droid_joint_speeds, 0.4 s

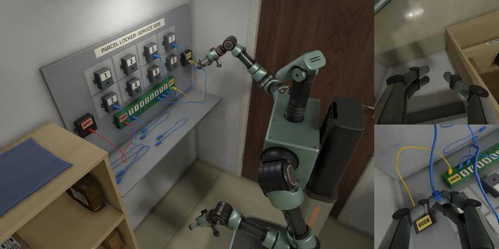R joints 42 62 88 65 -84 -60, 612 -549 1117, 74 5 -67, 33 84 43, 0, tips 0 -10 144, 12 15 147, -12 -1 141. L joints -33 9 132 11 -64 -117, 367 230 713, 56 -11 -82, 47 86 20, 26, tips 0 22 145, 12 -22 147, -12 -21 146. Torso joints 620. Base. Camera 98 849 1849, 32 -71 -62, -93 -37 -5

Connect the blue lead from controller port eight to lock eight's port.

[0.61, -0.74, -0.49, -0.77, -0.22, -0.30, 1.00, 0.000, 0.031, -0.022, 0.000, -0.027, -0.020, 0.000, -0.021, -0.013, -0.01, 0.00, 0.01, -0.01, 0.00, 0.00, 0.79, 0.000, 0.000, 0.000, 0.000, 0.000, 0.000, 0.000, 0.000, 0.000, 0.000, 0.000, 0.000, 0.000]
